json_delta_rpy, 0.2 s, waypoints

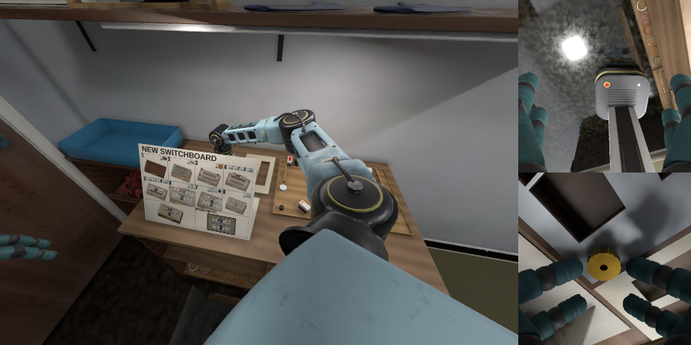R 512 -422 42, -7 1 -100, -23 -97 0, 31, tips 19 -23 109, 19 23 109, -19 23 109, -19 -23 109. L 523 142 271, 0 0 -100, 0 -100 0, 112, tips 19 66 131, 19 -66 131, -19 -66 131, -19 66 131. Base. Head -54 46. Camera 101 -67 624, 40 -57 -72, -81 -58 0

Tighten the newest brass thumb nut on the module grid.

{"right": {"position": {"x": 0.7, "y": -12.7, "z": -0.1}, "rotation": {"roll": -0.1, "pitch": 0.5, "yaw": 37.5}, "thumb": {"thumb_x": 0.0, "thumb_y": 0.1, "thumb_z": -0.1}, "index": {"index_x": 0.0, "index_y": 0.7, "index_z": -0.1}, "middle": {"middle_x": 0.0, "middle_y": -0.3, "middle_z": -0.1}, "ring": {"ring_x": 0.0, "ring_y": 0.3, "ring_z": -0.7}}, "left": {"position": {"x": 0.1, "y": 0.0, "z": 0.0}}, "base": {"forward": 0.1, "left": 0.0, "turn_left": 0.0}, "head": {"pan": 0.2, "tilt": 0.0}}
